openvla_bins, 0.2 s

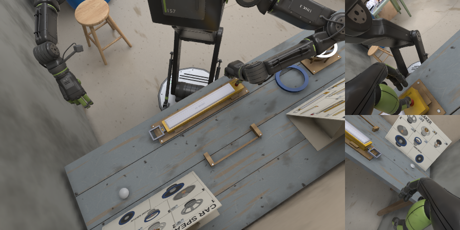R -356 -70 919, 9 37 93, 50 79 -36, 42, tips 15 18 124, 23 75 125, 6 75 125, -10 41 66, -21 39 60. L 284 -163 992, 9 40 91, 37 84 -40, 20, tips 15 -30 124, 23 -65 125, 6 -65 126, -10 -40 66, -22 -39 59. Base. Camera 951, -8 -37 -93

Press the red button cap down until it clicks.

128 128 128 128 128 128 112 128 128 128 128 128 128 128 128 128 128 128 128 128 128 128 129 128 128 128 128 128 59 128 128 128 128 128 128 128 128 128 128 128 128 128 128 128 128 128 128
